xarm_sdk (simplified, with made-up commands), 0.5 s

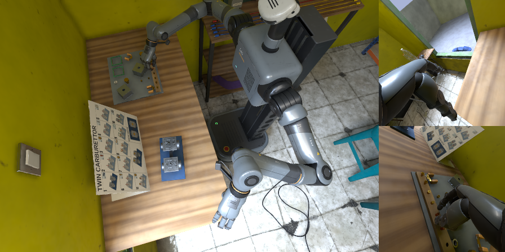R 533 -364 42, 0 0 -100, 78 62 0, 7, tips 17 30 124, 25 63 124, 6 44 75, -13 40 67. L 423 509 239, 1 0 -100, -64 -77 0, 96, tips 17 13 122, 29 -106 123, 6 -107 125, -18 -107 121. Base. Camera 523 502 1064, -8 -38 -92, -96 29 -3
right.set_servo_cartesian([532.7, -364.1, 41.5, 179.8, 0.1, 128.3])
right.set_gripper_position(61)
right.move_thumb(17.0, 30.0, 123.6)
right.move_index(24.9, 62.8, 124.4)
right.move_middle(5.6, 44.0, 74.7)
right.move_ring(-13.1, 40.3, 66.9)
left.set_servo_cartesian([423.2, 509.3, 238.7, -179.9, -0.4, -39.7])
left.set_gripper_position(850)
left.move_thumb(16.9, 12.6, 122.0)
left.move_index(29.1, -106.0, 123.5)
left.move_middle(5.6, -106.9, 124.6)
left.move_ring(-18.0, -107.0, 121.0)
base.move(0.0, 0.0, 0.0)

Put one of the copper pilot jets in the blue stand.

right.set_servo_cartesian([532.8, -364.2, 36.4, 179.9, 0.1, 128.3])
right.set_gripper_position(2)
right.move_thumb(17.1, 34.9, 123.6)
right.move_index(24.9, 59.8, 124.4)
right.move_middle(5.6, 44.0, 74.8)
right.move_ring(-13.1, 40.3, 67.6)
left.set_servo_cartesian([423.1, 509.4, 238.7, -179.9, -0.4, -39.7])
